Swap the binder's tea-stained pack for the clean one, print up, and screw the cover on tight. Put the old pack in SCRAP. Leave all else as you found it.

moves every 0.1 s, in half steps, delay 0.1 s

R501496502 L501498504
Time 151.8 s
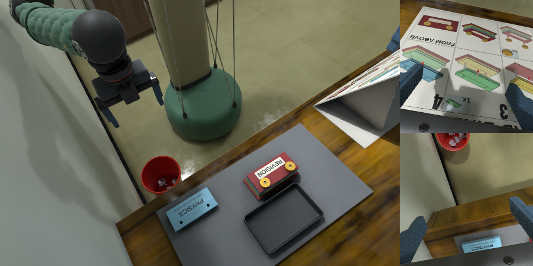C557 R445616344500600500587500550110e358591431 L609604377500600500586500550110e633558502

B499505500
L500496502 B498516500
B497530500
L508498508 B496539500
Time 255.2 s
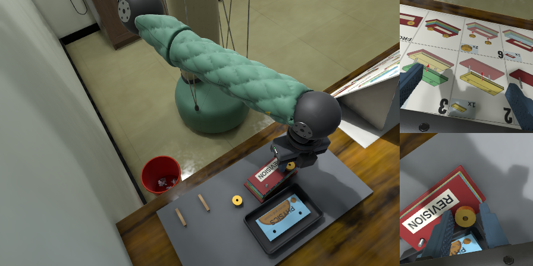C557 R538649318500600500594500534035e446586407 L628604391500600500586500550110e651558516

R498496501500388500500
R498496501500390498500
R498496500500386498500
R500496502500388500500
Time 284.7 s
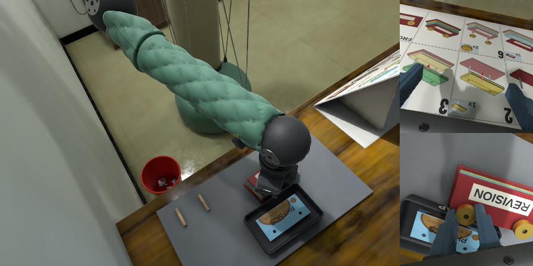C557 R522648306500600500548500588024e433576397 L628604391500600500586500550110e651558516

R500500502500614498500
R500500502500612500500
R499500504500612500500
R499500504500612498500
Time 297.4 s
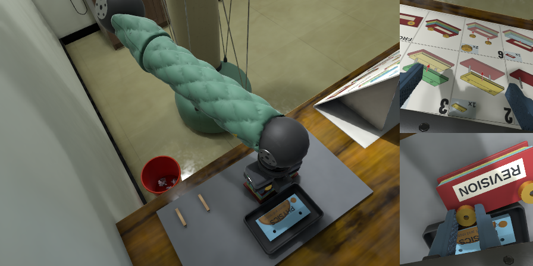C557 R521649306500600500597500524024e438582403 L628604391500600500586500550110e651558515

R501502504500614498500
R501502504500614498500
R501502504500614498500
R501500504500612500500e555510520
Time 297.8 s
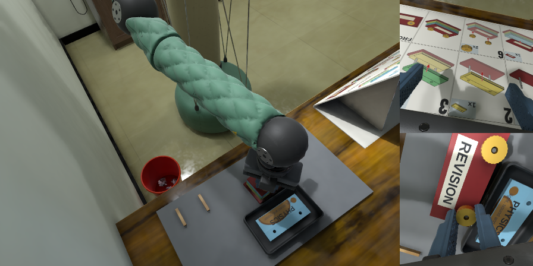C557 R521649306500600499583500444024e446588409 L628604391500600500586500550110e651558515

R503500505500614500500
R503500505500612498500
R503498505500606498511
R501498504500564500500
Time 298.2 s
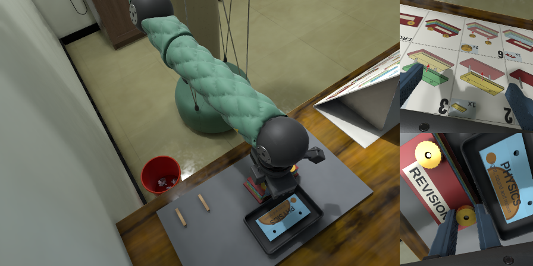C557 R521649306500600500523500403024e453591414 L628604391500600500586500550110e651558515

R501498504500526500500
hold
R500498502500492498500
R498498501500454500500e490480473
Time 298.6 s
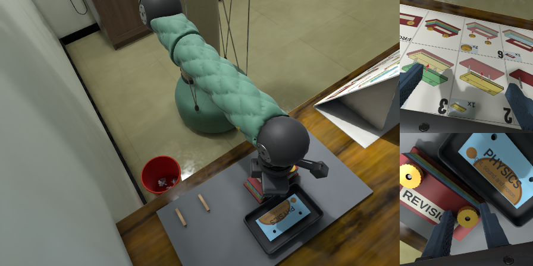C557 R521649306500600500494500400035e457592417 L628604391500600500586500550110e651558516

R498496501500412500500
R496496501500392500500
R498496501500386500500
R498496500500386500500
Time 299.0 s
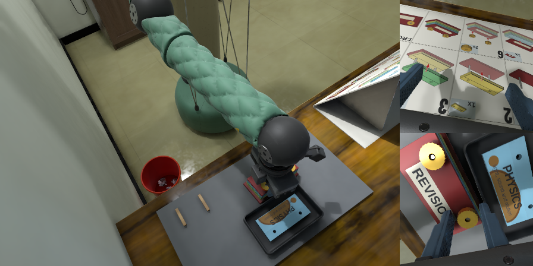C557 R522649306500600500555500417035e448589411 L628604391500600500586500550110e651558516

R498496500500388498500e476466455
R498496501500388498500
R498496501500386500500
R500496502500390500500
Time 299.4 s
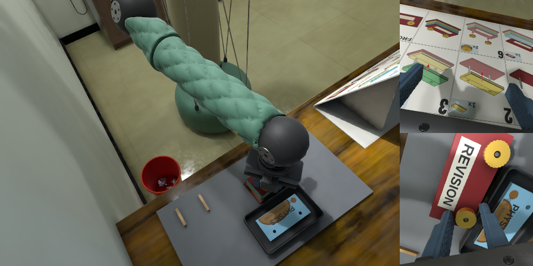C557 R521649306500600499597500476035e441585406 L628605391500600500586500550110e651558516

R498496501502390500500
R498496501502390500500
R500494502500386498500
R498496501500386498500
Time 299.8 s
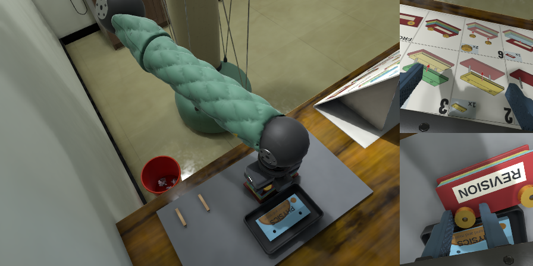C557 R521649306500600500584500554035e436579400 L628604391500600500586500550110e651558516

R498496501500388500500
R500494502500388500500
R500496502500388500500
R500496502500388500500e507466471
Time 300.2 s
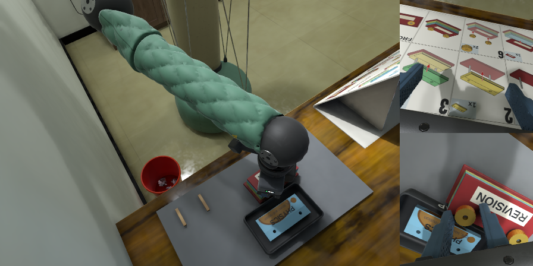C557 R521649306500600500505500600035e430572393 L628604391500600500586500550110e651558516

R500494502500390500500
R498496501500388500500
R501496502500388498500
R500496502500388500500
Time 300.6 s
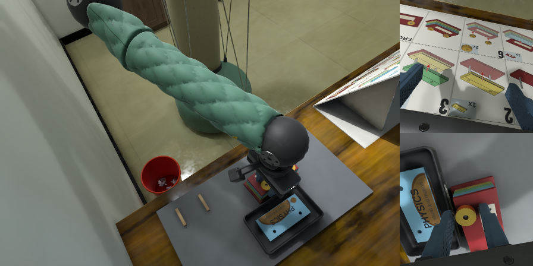C557 R521649306500600500430500572035e427566389 L628604391500600500586500550110e651558516

R498494501500388500500
R499496504500388500500
R500496502500396500500
R500496502500436500500
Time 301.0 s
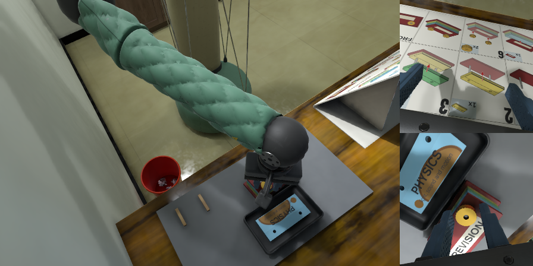C557 R521649306500600500400500497035e426561385 L628604391500600500586500550110e651558516

R500496502500474498500
hold
R500496502500500500481
hold
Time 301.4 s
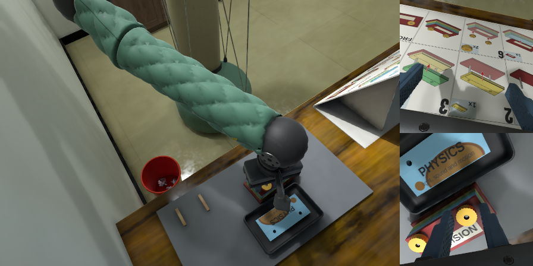C557 R521649306500600500403500477035e426560385 L628604391500600500586500550110e651558516

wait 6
R501496504
hold
hold
R501498504500508500500
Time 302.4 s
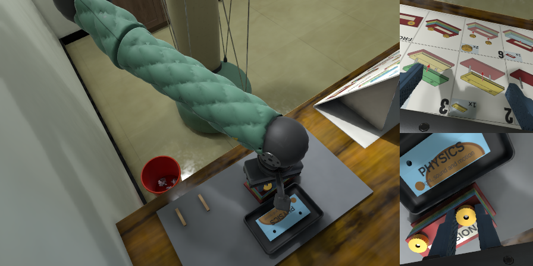C557 R521649306500600500403500477024e426560385 L628604391500600500586500550110e651558516

R501500504500522500500
R501500502500554500500
R501502502500584500500
R501502504500600500500
